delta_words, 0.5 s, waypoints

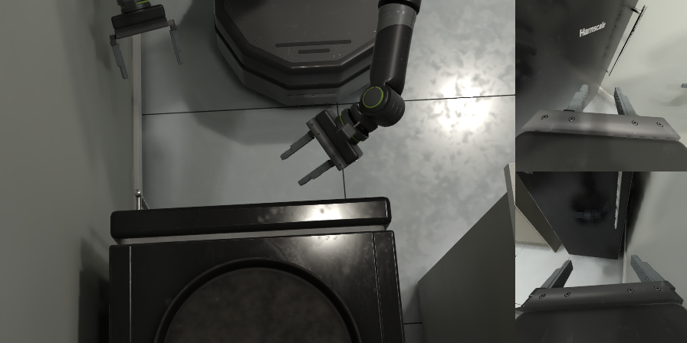R -250 1617 743, 23 51 -83, -96 -1 -27, 110. L 52 1534 488, -76 50 -42, -56 -18 81, 50. Camera 2214, -1 95 30, 100 2 0

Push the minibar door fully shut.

R right 0 tipaway 0 L right 17 up 7 away 50 tipaway 3 cw 5 tipleft 3 open 60
